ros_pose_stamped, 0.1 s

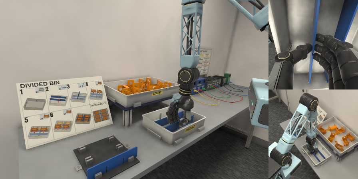R 450 -41 50, 9 -4 -100, 96 -26 10, 2, tips 0 -15 176, 30 12 178, 0 11 178, -30 9 178. Camera 232 717 454, 54 -79 -28, -82 -58 4
pose: {position: {x: 0.4502, y: -0.0414, z: 0.0498}, orientation: {x: 0.794, y: 0.606, z: 0.024, w: 0.044}}
gripper: {position: 0.0021}
thumb: {thumb_x: 0.0000, thumb_y: -0.0147, thumb_z: 0.1757}
index: {index_x: 0.0303, index_y: 0.0119, index_z: 0.1782}
middle: {middle_x: 0.0000, middle_y: 0.0108, middle_z: 0.1779}
ring: {ring_x: -0.0303, ring_y: 0.0094, ring_z: 0.1784}

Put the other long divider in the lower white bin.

pose: {position: {x: 0.4503, y: -0.0414, z: 0.0498}, orientation: {x: 0.794, y: 0.606, z: 0.024, w: 0.043}}
gripper: {position: 0.0090}
thumb: {thumb_x: 0.0000, thumb_y: -0.0197, thumb_z: 0.1757}
index: {index_x: 0.0303, index_y: 0.0169, index_z: 0.1782}
middle: {middle_x: 0.0000, middle_y: 0.0158, middle_z: 0.1779}
ring: {ring_x: -0.0303, ring_y: 0.0144, ring_z: 0.1784}
